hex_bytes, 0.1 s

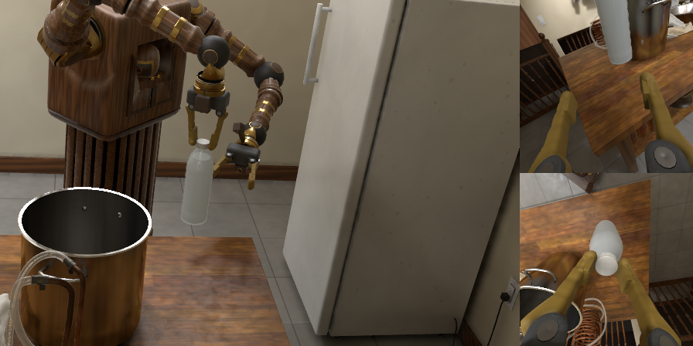R -21 744 1578, 1 100 0, 97 -1 -25, 28. L 60 913 1735, -24 18 -95, -97 0 24, 90. Camera 1076, 7 45 89, 99 -14 0

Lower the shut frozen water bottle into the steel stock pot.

73A783705800800800CE98067FC7E28057DB7FD19D
